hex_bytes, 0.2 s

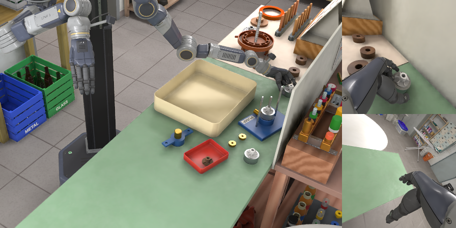R -230 874 1222, 0 100 0, 21 0 -98, 96, tips 15 -12 123, 21 106 124, 4 106 125, -13 107 122, -28 104 102. L 614 1242 1721, 48 64 -60, -78 0 -63, 47, tips 15 -5 124, 15 -89 125, 7 -44 74, -10 -41 66, -21 -39 60. Base. Camera 1268, 3 64 77, 100 -5 0

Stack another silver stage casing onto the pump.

80080080080080080000080080080080080080080080080080080080080080080080080080080080080095C7FF7B47FE80184B7FF800800800800800800800800800800800800
